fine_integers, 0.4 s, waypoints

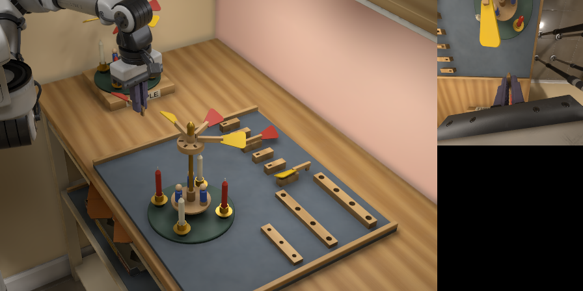R 533 8 214, 1 0 -100, -97 -26 -1, 7. Base. Camera 69 -1061 973, 43 67 -60, 85 -52 2
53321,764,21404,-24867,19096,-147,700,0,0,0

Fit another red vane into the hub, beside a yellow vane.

51821,-7461,24640,-28678,12897,-42,0,-52,9,-2
